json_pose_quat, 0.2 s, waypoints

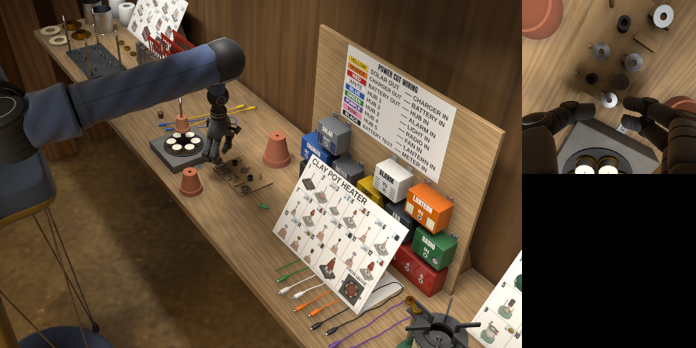R 799 -11 55, 0 0 -100, -89 -45 0, 38, tips 0 -31 159, 15 29 160, -15 30 160. Base. Camera -129 -1568 1439, 45 63 -63, 82 -57 1
{"arm": {"position": [0.799, -0.011, 0.055], "rotation": [0.000, 0.852, -0.523, 0.002], "gripper": 0.038, "thumb": [0.000, -0.031, 0.159], "index": [0.015, 0.029, 0.160], "middle": [-0.015, 0.030, 0.160]}, "base": [0.000, 0.000, 0.000]}

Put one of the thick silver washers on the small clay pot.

{"arm": {"position": [0.799, -0.010, 0.052], "rotation": [0.000, 0.841, -0.542, 0.002], "gripper": 0.033, "thumb": [0.000, -0.027, 0.159], "index": [0.015, 0.025, 0.160], "middle": [-0.015, 0.026, 0.160]}}
